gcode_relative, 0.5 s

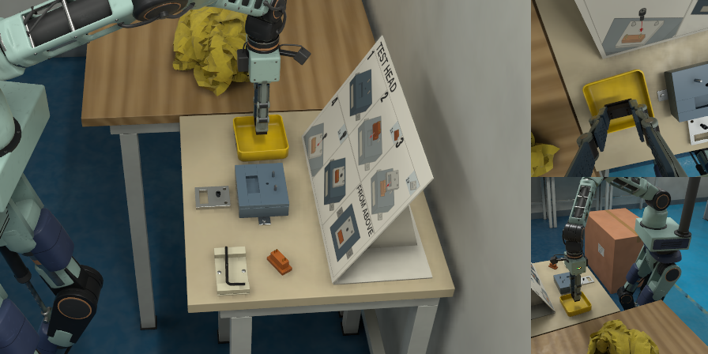R 496 333 878, 0 -1 -100, 24 -97 1, 37. Base. Camera 663 -1117 2082, -8 72 -69, 99 13 3

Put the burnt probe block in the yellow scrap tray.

G91 G1 X0.0 Y0.6 Z-27.9 A0.0 B0.0 C0.0 S27.5
